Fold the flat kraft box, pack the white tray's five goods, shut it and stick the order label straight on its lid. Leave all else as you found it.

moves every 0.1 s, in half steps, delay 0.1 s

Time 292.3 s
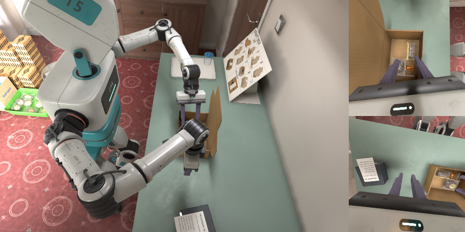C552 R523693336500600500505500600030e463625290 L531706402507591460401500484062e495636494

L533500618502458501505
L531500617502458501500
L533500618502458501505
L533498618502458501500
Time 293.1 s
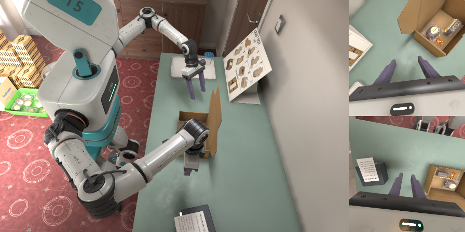C552 R523693336500600500505500600030e463625290 L546706455529591472432499427082e473637524

L533500618502456501500
L533500618502458501500
L531498617503458499500
L531498617503458499500e483502511
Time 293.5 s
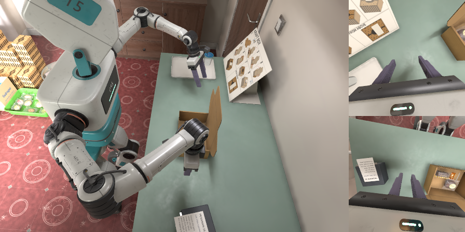C552 R523693336500600500505500600030e463625290 L553706482537591483460499408082e464640531

L533498618502458501504e490494505
L533500618502456501500
L533500618503456499505
L533498618503458499500
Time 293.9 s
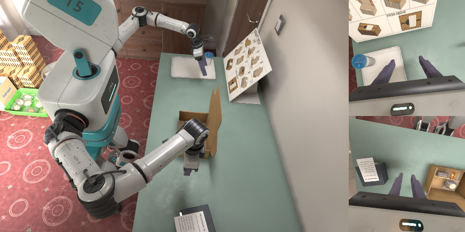C552 R523693336500600500505500600030e463625290 L560705509540592496492499400087e461640532

L531498617500458500500
L531498617500456500500
L534500616503456499503
L535498614503458499500
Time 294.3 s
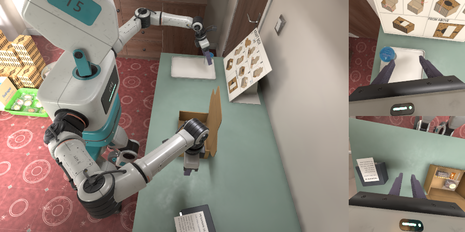C552 R523693336500600500505500600030e463625290 L567705535538592509526499403090e465641530

L531498607503462499500
L519500567503476499500
L508500523
hold
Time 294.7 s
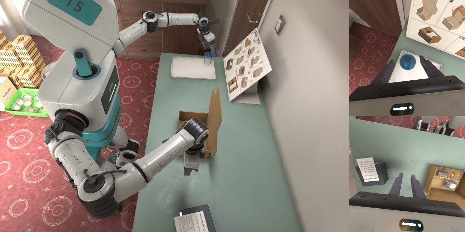C552 R523693336500600500505500600030e463625290 L572705554535592518547500412090e475642523

hold
hold
hold
L501522498
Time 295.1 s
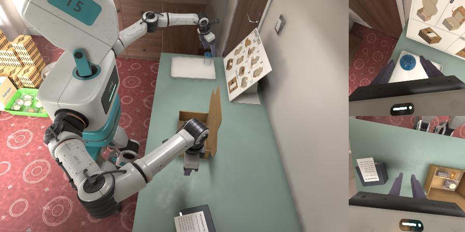C552 R523693336500600500505500600030e463625290 L572705554536592519547500412090e476642523

L501544498e504508500
L500552500
L500548500
L498534499
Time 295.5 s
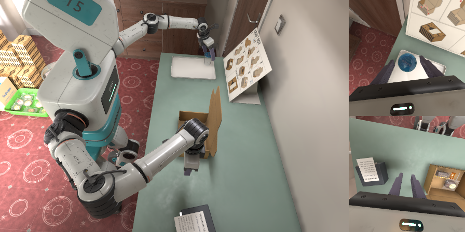C552 R523693336500600500505500600030e463625290 L573714554536592519547500412090e476644523

L500516500
hold
hold
L501500498500500500495
hold
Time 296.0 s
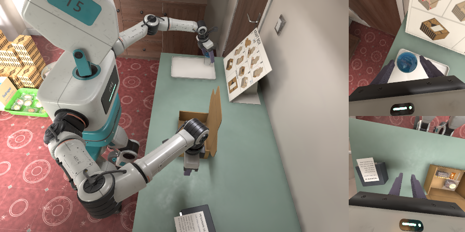C552 R523693336500600500505500600030e463625290 L572717554536592519547500412090e476646523

hold
hold
L500500500500500500495
hold
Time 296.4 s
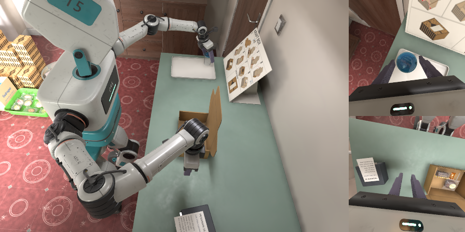C552 R523693336500600500505500600030e463625290 L573717553536592519547500412080e476646523

L500500500500500500495
hold
L500500500500500500495
hold
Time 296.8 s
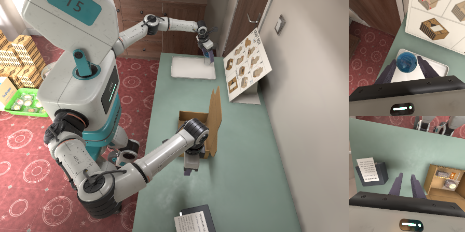C552 R523693336500600500505500600030e463625290 L573717553536591519547500412070e476646523

L500500500500500500495
hold
L500500500500500500495
hold
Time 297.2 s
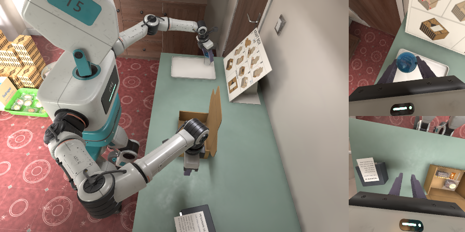C552 R523693336500600500505500600030e463625290 L573717553536591519547500412063e476646523

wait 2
L499486502500500500495
L498470495
L493454469500502500500
L485446440500506500500
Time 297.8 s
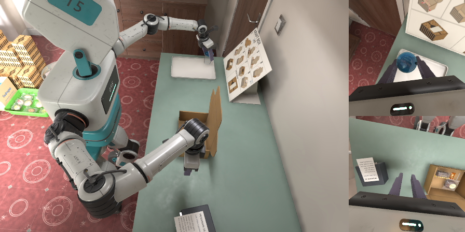C552 R523693336500600500505500600030e463625290 L572714553536592519547500411063e475645523

L476458413500508500500
L471478394499510502500
L471486388499510502500
L472486386497510501500
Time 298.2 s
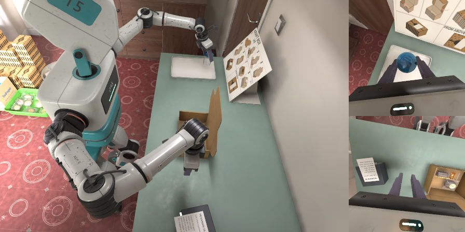C552 R523693336500600500505500600030e463625290 L568706535537591517541501409063e468639528

L470484383497512501500e493486502
L470484385497512501500e500480496
L470486385500512500500
L470486383500512500500
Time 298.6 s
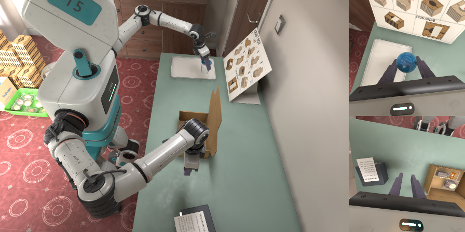C552 R523693336500600500505500600030e464625290 L561702510538591514534500406063e466636529

L470484383499510502500
L470484385499510502500
L470486385497512501500e529474469
L472486386497512501500e532470463
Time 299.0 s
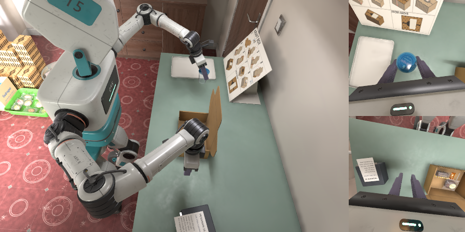C552 R523693336500600500505500600030e464625290 L554699484539591511526501403063e471633525

L472484386500512500500
L474486385500510500500
L479490384497510501500
L480490385497512501500e541476434
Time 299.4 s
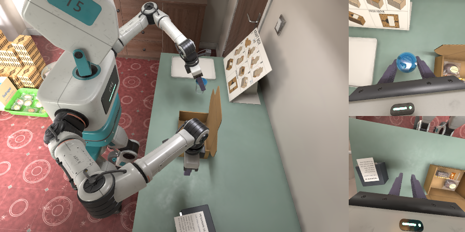C552 R523693336500600500505500600030e464625290 L548696458540591508518501402063e479626515

L483490384500512500500e540474425
L486490383500512500500e540480419
L487494383500510500500e537486416
L490494382498510499500e532490414
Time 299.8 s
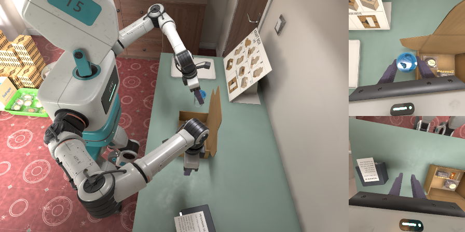C552 R523693336500600500505500600030e463625290 L544694432540592504509501400063e488621498

L490494382498512499500e527494410
L492494383498512499500e521496407
L490498387498512499500
L491504391498512499500
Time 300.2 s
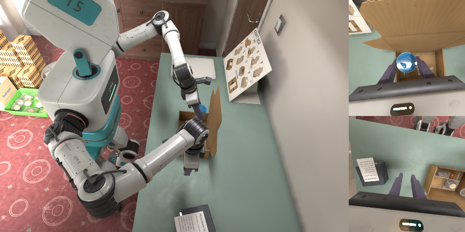C552 R523693336500600500505500600030e464625290 L542693406540592501501501400063e495620477

L494526412498510499500
L495548436499506497500
L499578465499504497500
L499594485
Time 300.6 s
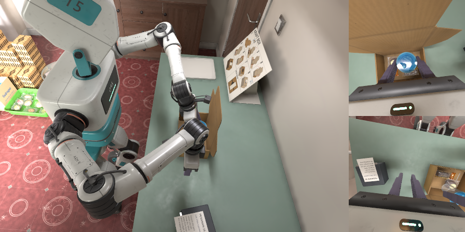C552 R523693336500600500505500600030e464625290 L541699386540592498494500400063e497624460

L499580497
L499552502
L499526502
L500512500500500500513
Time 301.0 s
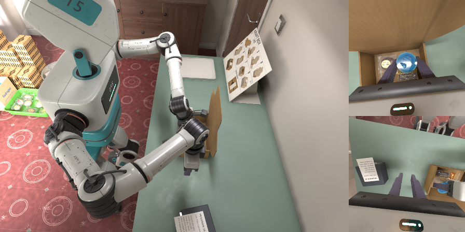C552 R523693336500600500505500600030e464625290 L541716384540591497493500400063e500632457

hold
hold
hold
hold
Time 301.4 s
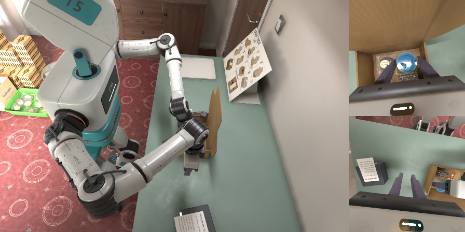C552 R523693336500600500505500600030e463625290 L541717384540591497493500400076e500633457

hold
R510464519502530507500 L497452507500506500500
R521428538505560515500 L493408519500514500497
R533426543504568517500 L480410546499530502500e483444581
R539448532506568517500 L470432572499544502500e479460619
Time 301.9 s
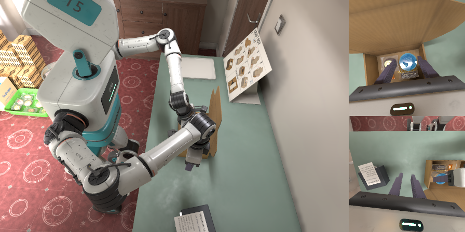C552 R525685340495600502528499596030e467622295 L540707386541591495488500401076e499628461

R541468520511568515500 L477442587499552502500
R540482513515566510500 L488448596499556502495
R542490508516566508500 L499454601501556503500
R547496506516568508500 L507456604501556503495
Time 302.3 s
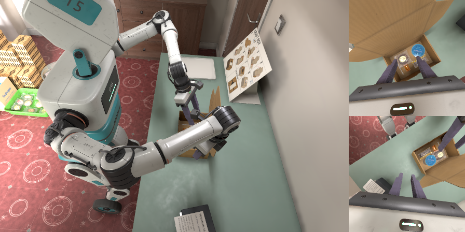C552 R534676345487598515572499569030e474621305 L535693404535591479452499412068e492623490

R550502504516568508500e512510509 L511456605499556502500
R553504501516568508500e510510508 L512456606499556502495
R554504500516568508500e509514504 L516458601501556503500
R550506498516562508500 L523462589501556503495
